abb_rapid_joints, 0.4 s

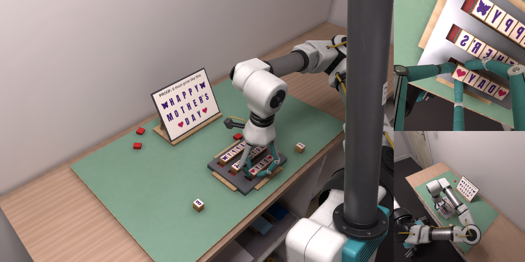R joints 124 48 -85 130 -71 97 -5, 385 -121 39, 3 -2 -100, -2 -100 2, 19, tips 0 -13 198, 15 7 199, -16 8 199. Torso joints 153. Base. Camera 17 447 780, 54 -52 -66, -69 -72 0
MoveAbsJ [124.0,47.7,-85.3,130.0,-71.0,97.2,-5.4], vmax, fine, tool0;
g_MoveTo 19.3;
Set_thumb [0.0,-12.7,197.8];
Set_index [15.3,7.4,198.8];
Set_middle [-16.5,8.3,198.9];
Set_torso [152.7];
Set_base [0.0,0.0,0.0];

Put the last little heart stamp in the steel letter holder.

g_MoveTo 28.1;
Set_thumb [0.0,-18.8,198.0];
Set_index [19.9,10.2,199.1];
Set_middle [-21.3,11.3,199.2];
